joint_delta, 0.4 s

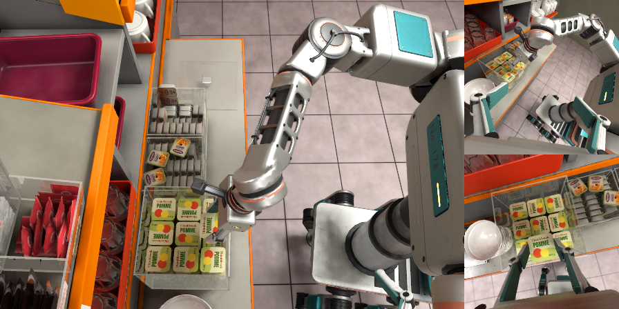R joints 108 -11 -96 71 -120 97 44, 566 148 257, 34 5 -94, 15 -99 0, 60. L joints 63 65 3 124 -97 127 -29, 340 298 491, 27 -69 -67, -85 -50 18, 144. Torso joints 296. Camera 489 395 1107, 7 -45 -89, -99 -16 1

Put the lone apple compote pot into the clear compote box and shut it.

R484502492509491487515498 L500500499500500500500500
